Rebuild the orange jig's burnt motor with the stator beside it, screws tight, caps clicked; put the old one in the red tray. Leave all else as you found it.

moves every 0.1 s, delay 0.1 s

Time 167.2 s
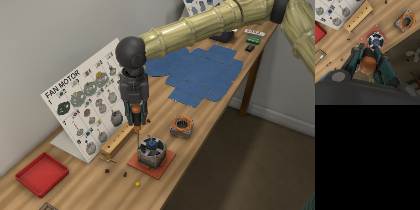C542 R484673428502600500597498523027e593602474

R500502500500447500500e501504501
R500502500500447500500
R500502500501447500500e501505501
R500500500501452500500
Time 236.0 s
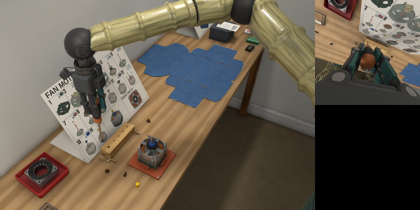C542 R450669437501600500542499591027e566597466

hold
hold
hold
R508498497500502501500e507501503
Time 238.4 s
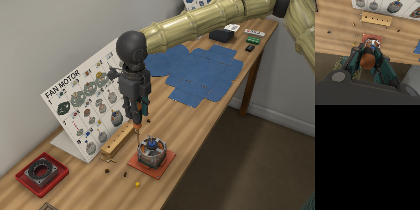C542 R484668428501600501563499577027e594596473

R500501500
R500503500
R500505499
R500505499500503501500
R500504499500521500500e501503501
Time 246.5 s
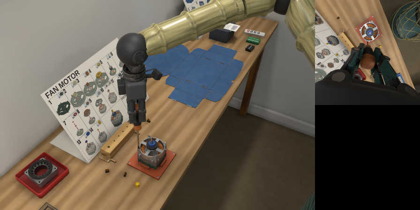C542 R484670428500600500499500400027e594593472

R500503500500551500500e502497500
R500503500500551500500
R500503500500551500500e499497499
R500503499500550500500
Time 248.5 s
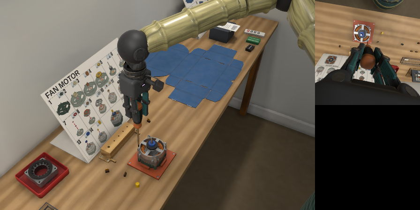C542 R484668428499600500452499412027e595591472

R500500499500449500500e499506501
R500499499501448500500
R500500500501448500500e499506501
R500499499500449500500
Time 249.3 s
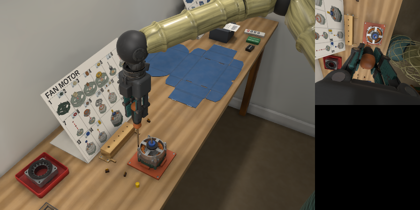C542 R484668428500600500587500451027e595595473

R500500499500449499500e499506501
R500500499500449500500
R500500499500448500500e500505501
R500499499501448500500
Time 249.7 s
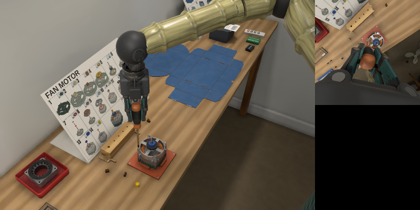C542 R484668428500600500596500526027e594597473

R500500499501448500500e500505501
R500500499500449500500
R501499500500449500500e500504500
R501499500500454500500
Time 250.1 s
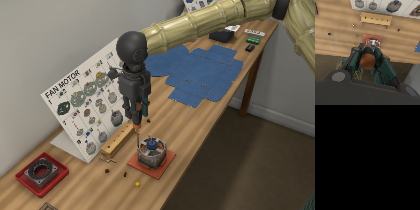C542 R484668428500600501550499587027e595599474

R500500500500474500500
hold
R500499499
hold
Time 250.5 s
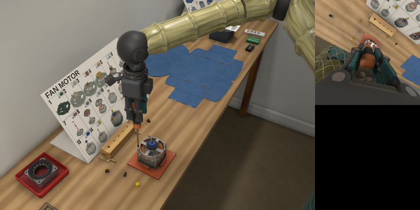C542 R484668428500600500529500596027e595599474

R500499499
hold
R499501499
R500503500500500499500
R500505500
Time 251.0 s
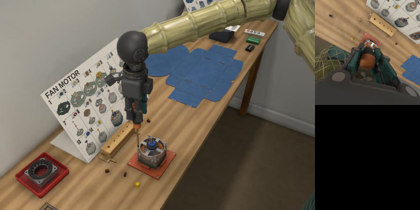C542 R484669428500600501529499596027e595599474

R500506499
R500504499500515500500e498504500
R500502499500535500500e499502500
R500502499500547500500
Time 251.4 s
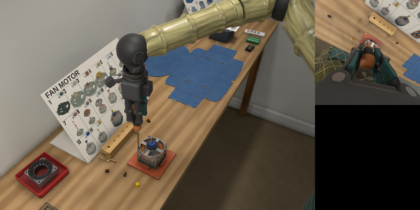C542 R484670428501600501544499590027e594600474

R500502499500550500500e500499500
R500502500500551500500
R500502500500551500500e498498499
R499502500500551500500
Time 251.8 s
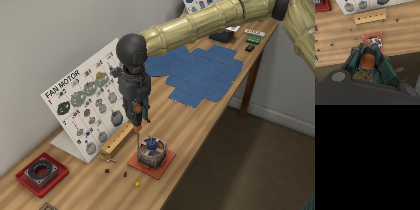C542 R484670428501600500593499536027e594598473

R500502500500551500500e499498499
R500502500500551500500
R500502500500551500500e501498500
R500502500500551500500
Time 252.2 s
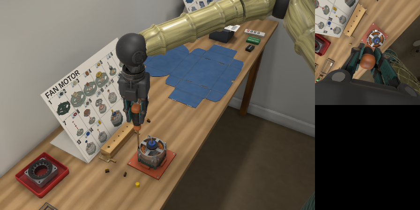C542 R484670428501600500592499462027e594597473

R500502499500551500500e501498500
R500502499500551500500
R500502500500550500500e499498499
R500503500500551500500
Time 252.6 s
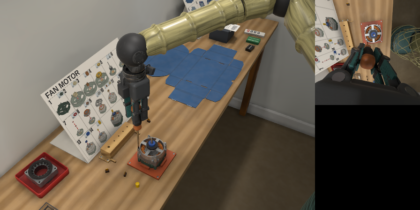C542 R484670428500600500541499409027e594595473

R500503500500551500500e500496499
R500503500500551500500e501499500
R500503500500550500500
R500503500500551500500e500496499
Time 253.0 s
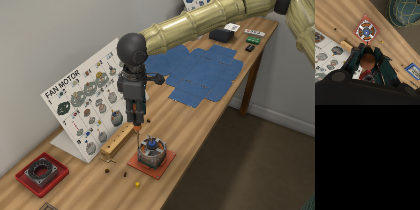C542 R484670429500600499467500406027e594593472

R500503499500551500500
R500503499500551500500e499497499
R500503499500550500500
R501503499500550500500e501498500
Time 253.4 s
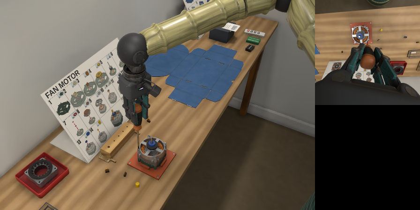C542 R484670428500600500411500454027e594590472

R501503499500551500500
R500503499500551500500e499497499
R500500500500541500500
R500494500500521500500
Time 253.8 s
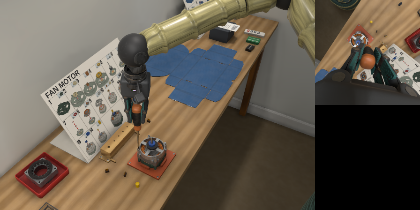C542 R484670428500600501404500526027e594589471

R500491500500499500500
R500493499500477500500e501502501
R499497499500462500500e500507502
R499500500500454499500
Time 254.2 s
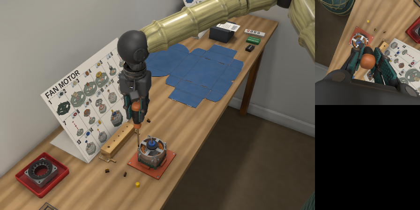C542 R484668428500600500401500514027e595589472

R500500500500450499500e499505501
R500500499500449500500
R500500499500448500500e502506502
R499499499500448500500
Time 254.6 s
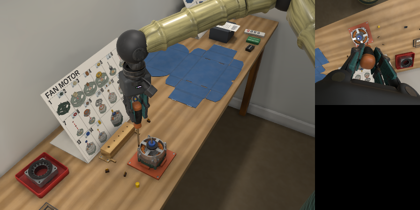C542 R484668429500600500418500443027e595591472

R499500499500448500500e499505501
R500500499500449500500
R500500499500449500500e499506501
R500499500500448500500
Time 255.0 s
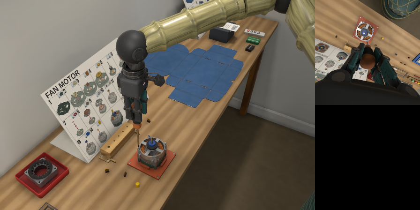C542 R484668428500600500482500402027e594593472

R500500500500448500500e500506501
R500499499500448500500
R500500499500449500500e499506501
R500499499500449500500
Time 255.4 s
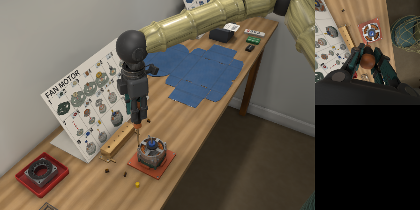C542 R484668428501600499557499418027e594595473

R500500499500448500500e500505501
R500499499500448500500
R500500499500449500500e500505501
R500499499500448500500
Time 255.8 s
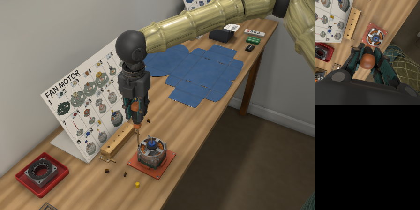C542 R484668428501600500598499481027e594597473

R500500499500448500500e500505501
R500499499500448500500
R501500499500449500500e501505501
R500499499500448500500
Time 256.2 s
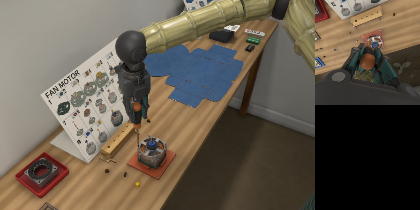C542 R484668428501600500583499556027e594599473

R500500500500449500500e501505501
R500499500500458500500
R500500499500479500500
R500499499
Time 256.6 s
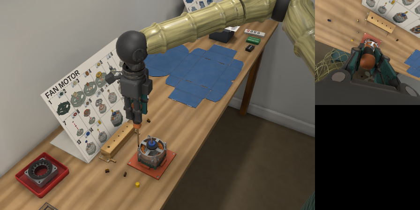C542 R484668428501600501531499595027e594600474

hold
R500499499500500500500
R500501499
R500503499
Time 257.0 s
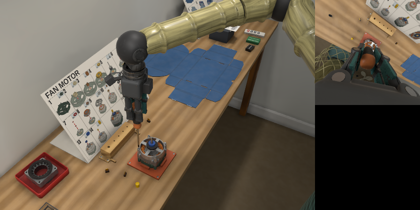C542 R484668428501600501529499596027e595600474

R500505499
R500506499
R500505500500509500500e501504501
R500503500500529500500e499502500
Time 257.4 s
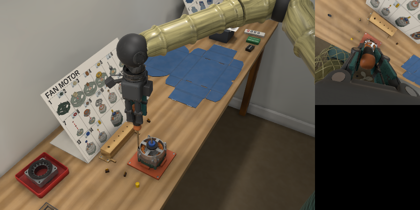C542 R484670428501600501534499594027e594601474

R500502500500544500500
R500502499500550500500e498498499
R500502499500551500500
R500502500500551500500e500500500
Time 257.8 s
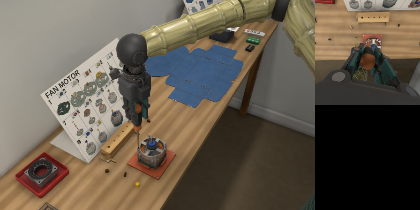C542 R484670428501600501587499550027e594599474

R500502500499551500500
R499502500499551500500
R499503499500551499500e499498500
R499503499500551499500
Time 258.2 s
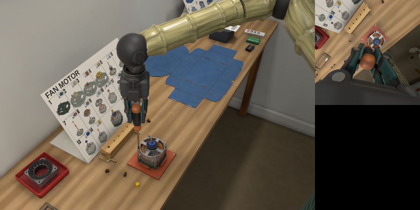C542 R484670428501600500597499477027e594598473

R500503500500551500500e501499500
R501503500499551500500
R501503500499550500500e502499500
R500503500500550500500
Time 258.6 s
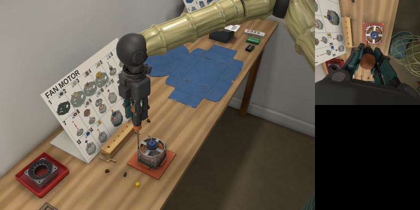C542 R484670428500600500554499416027e594596473

R500503500500551500500e501499500
R500503500500551500500
R500503500499551500500e499498499
R500503500499551500500
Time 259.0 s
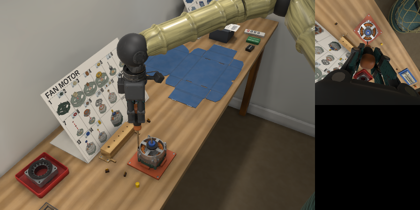C542 R484670428500600500481500402027e594595473

R500503499500551500500e501498500
R500503499500551500500
R500503500499550500500e502498500
R501503500499550500500
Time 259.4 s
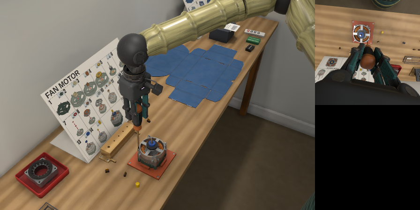C542 R484670429500600500419500441027e594593472

R501503499500551500500e499497499
R500503499500551500500
R500503499500550500500e499497499
R500502500499546500500
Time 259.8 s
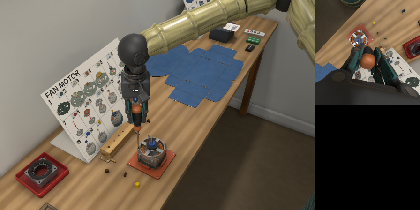C542 R484671428500600501401500513027e594591472

R500496500499528500500
R500492500500506500500
R500492499500483500500e502502501
R500496499500466500500e501506502
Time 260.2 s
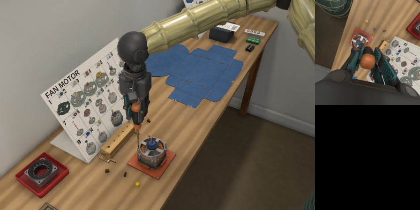C542 R484668428500600500403500525027e595590472

R499499500500456500500e499505501
R499500500500451500500
R500500499500449500500e500506501
R500499499500449500500
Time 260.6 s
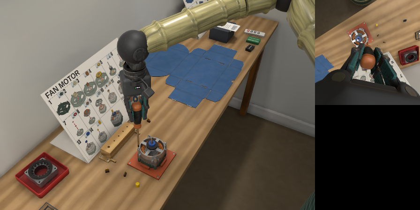C542 R484668428500600499411499455027e595592472

R500500500500449500500e499506501
R499499500500448500500
R500500499500449500500e499506501
R500500499501448500500
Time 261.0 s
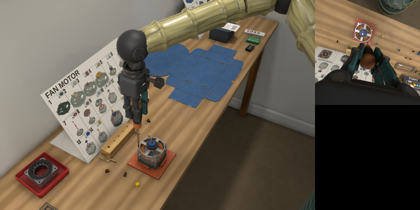C542 R484668429500600499467499406027e595594473

R500500499500448500500e499506501
R499499499500449500500
R500500499500449500500e500505501
R500500499500449500500
